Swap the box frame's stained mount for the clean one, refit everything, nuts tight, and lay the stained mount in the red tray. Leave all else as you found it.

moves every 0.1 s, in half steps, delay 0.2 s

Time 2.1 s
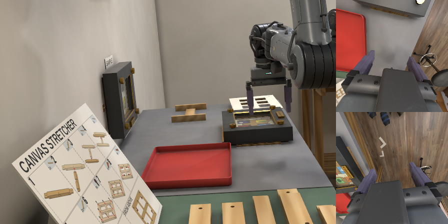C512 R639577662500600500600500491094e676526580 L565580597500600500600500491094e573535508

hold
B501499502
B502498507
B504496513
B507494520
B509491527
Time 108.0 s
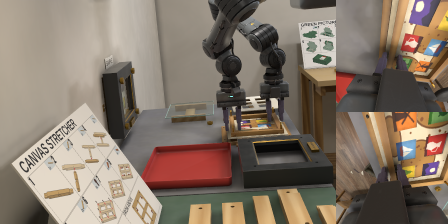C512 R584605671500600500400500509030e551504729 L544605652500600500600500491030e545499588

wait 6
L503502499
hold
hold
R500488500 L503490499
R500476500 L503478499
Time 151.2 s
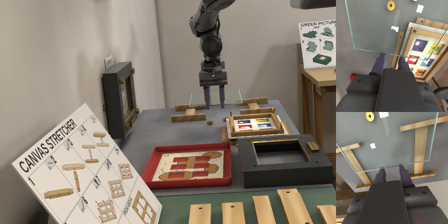C512 R542590741500600502400500509040e559482800 L535590669500600499600500491040e536491603

R555496394e461522425 L557496413
R555498392e461520412 L557496413
R557498392e465522411 L557498413
R557498394e473528405 L558498416
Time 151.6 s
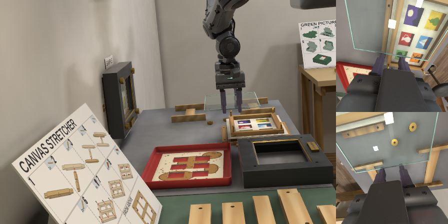C512 R554590720500600502400500509040e550486783 L547590648500600499600500491040e545490582

R553500399e480528405 L555500421
R542510415496500501500e488526419 L543510436
R531520436e496526440 L532520458
R515528465e502524467 L517528485
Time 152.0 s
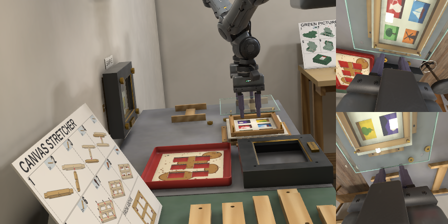C512 R566592700500600502400500510040e546492764 L559592628500600498600500490040e561488565

R504530482 L506530502
R499518489 L501520511
hold
R497500489
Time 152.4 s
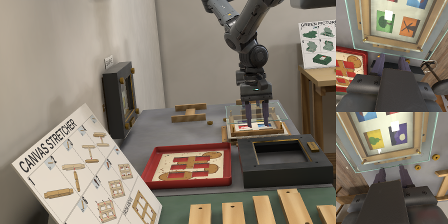C512 R567597698500600502400500509040e546497760 L561597626500600499600500491040e564490562

L499496510
hold
hold
hold
R499502491 L498502512
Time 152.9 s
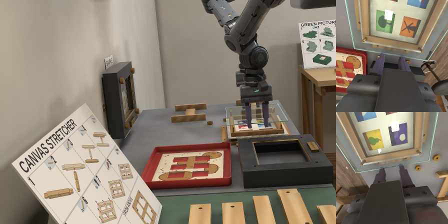C512 R567597698500600502400500509040e546497760 L561597626500600499600500491040e564490562

R496506492 L498506512
R497510491 L498510512
R499510491 L499510510
R499504489 L501504511
hold
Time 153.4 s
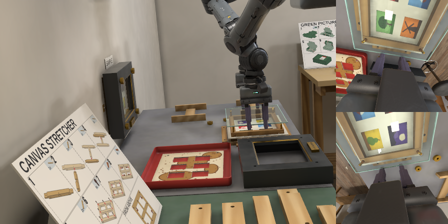C512 R567600698500600502400500509040e547498760 L560600626500600499600500491040e564491563

hold
R499508489 L501508511
R499518489 L501518511
R499518489 L501518511
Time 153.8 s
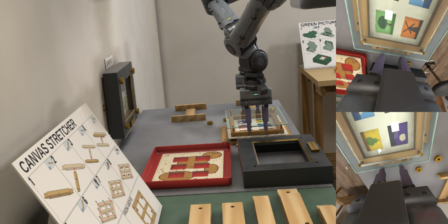C512 R567600698500600502400500509040e547499760 L560600626500600499600500491040e563492563

R499514489 L501514511
R499508489
hold
hold
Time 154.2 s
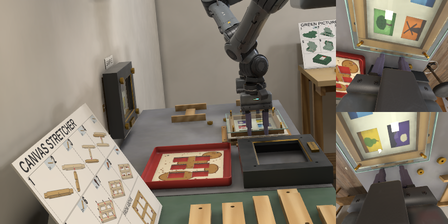C512 R567604698500600502400500509040e548501760 L560604626500600499600500491040e563494564

R499498497 L499498502e501494498
R499498504 L499496496
R500488506 L499486491
R500472506 L500472494
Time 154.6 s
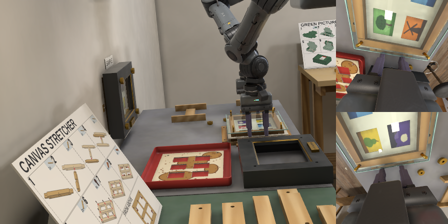C512 R567604698500600501400500509040e548501761 L560604626500600499600500490040e564493563

R499454504 L499454497
R499444502 L499444497
R499450502e491464501 L501452498
R502466501 L501466498
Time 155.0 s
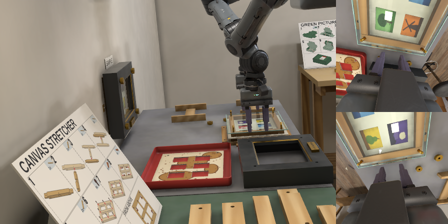C512 R567596699500600500400500509040e546496763 L560597625500600500600500491040e566488560

R500482500 L500482500
hold
hold
hold
